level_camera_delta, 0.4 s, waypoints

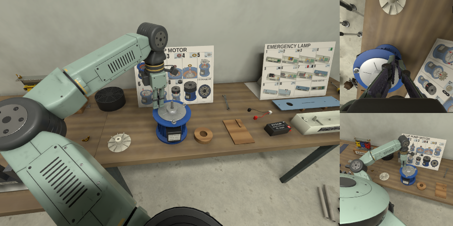R -50 366 452, 0 100 0, -40 0 92, 6. Base. Camera 514, 0 68 73, 100 0 0

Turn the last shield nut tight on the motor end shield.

R502500500501610500494
